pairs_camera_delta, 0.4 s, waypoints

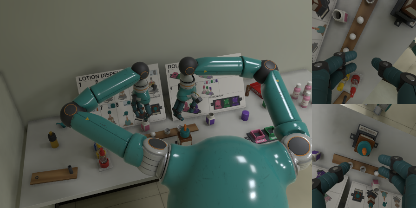R 127 39 1252, 3 77 64, -78 42 -47, 48, tips 0 -33 145, 12 32 146, -12 32 146. L -59 48 1294, 1 75 66, 66 50 -57, 25, tips 0 22 146, 12 -20 147, -12 -20 147. Base. Camera 1058, -3 -78 -63

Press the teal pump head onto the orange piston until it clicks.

R: position x=+0 y=-9 z=-8 rotation rx=+0.0 ry=+0.1 rz=-0.1 grip=+1 thumb thumb_x=+0 thumb_y=+0 thumb_z=+0 index index_x=+0 index_y=+0 index_z=+0 middle middle_x=+0 middle_y=+0 middle_z=+0 | L: position x=+0 y=+0 z=+0 grip=+1 thumb thumb_x=+0 thumb_y=+0 thumb_z=+0 index index_x=+0 index_y=+0 index_z=+0 middle middle_x=+0 middle_y=+0 middle_z=+0 | base forward=+0 left=+0 turn_left=+0.0
